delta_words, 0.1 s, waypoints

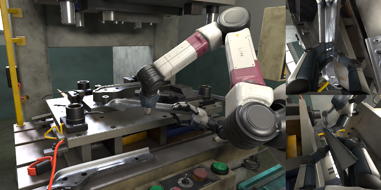R 147 326 919, -93 -36 6, 36 -93 -2, 2, tips 0 -18 144, 23 13 146, 0 2 143, -23 8 147. L 27 305 893, 0 68 73, -10 73 -68, 0, tips 0 7 144, 23 -9 146, 0 -7 146, -23 -6 146. Camera 380, 0 27 96, 100 -1 0

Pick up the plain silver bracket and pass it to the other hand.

R right 0 tipaway 0 open 42t500479500i500516499m500524502r500523499 L right 1 up 3 near 1 tipaway 0t500482489i500511495m500513494r500512494
